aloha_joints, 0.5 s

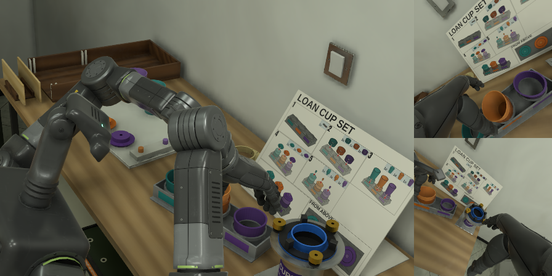R joints 168 60 -81 99 -74 115 -137, 395 -313 1123, 0 0 -100, 100 0 0, 96, tips 15 -12 123, 21 106 124, 4 106 125, -13 107 122, -28 104 102. L joints 145 11 -88 91 87 -100 91, 538 -17 969, 0 0 -100, -97 -25 0, 92, tips 15 7 124, 24 -100 126, 6 -100 125, -10 -41 62, -22 -40 56. Torso joints 80. Base. Camera -106 -975 1759, 46 72 -51, 86 -50 8
[2.526, 0.200, -1.534, 1.587, 1.513, -1.745, 1.590, 0.96, 0.015, 0.007, 0.124, 0.024, -0.100, 0.126, 0.006, -0.100, 0.125, -0.010, -0.041, 0.062, -0.022, -0.040, 0.056, 2.940, 1.046, -1.407, 1.719, -1.293, 2.014, -2.390, 1.00, 0.015, -0.012, 0.123, 0.021, 0.106, 0.124, 0.004, 0.106, 0.125, -0.013, 0.107, 0.122, -0.028, 0.104, 0.102, 0.080, 0.000, 0.000, 0.000]

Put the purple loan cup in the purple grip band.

[2.563, 0.469, -1.524, 1.667, 1.525, -1.773, 1.418, 0.96, 0.015, 0.007, 0.124, 0.023, -0.099, 0.126, 0.006, -0.100, 0.125, -0.010, -0.041, 0.065, -0.022, -0.040, 0.058, 2.940, 1.047, -1.407, 1.719, -1.294, 2.014, -2.391, 1.00, 0.015, -0.012, 0.123, 0.021, 0.106, 0.124, 0.004, 0.106, 0.125, -0.013, 0.107, 0.122, -0.028, 0.104, 0.102, 0.080, 0.000, 0.000, 0.000]
